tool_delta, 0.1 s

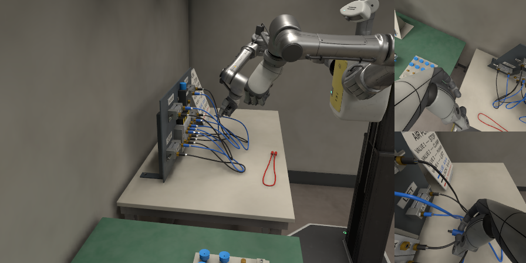R 111 594 1687, -58 81 -11, 34 36 87, 0, tips 18 39 122, 20 61 123, 7 49 67, -11 47 60. L 192 296 1034, 25 67 70, 67 -64 37, 12, tips 16 -31 122, 18 -71 124, 7 -47 80, -11 -43 71. Base. Camera 759, 0 37 93, 100 0 0

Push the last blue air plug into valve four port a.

R520479538511494490500t503527486i505475483m500500500r500500500 L500500500500500500501t500500500i500500500m500499500r500500500 B500500500
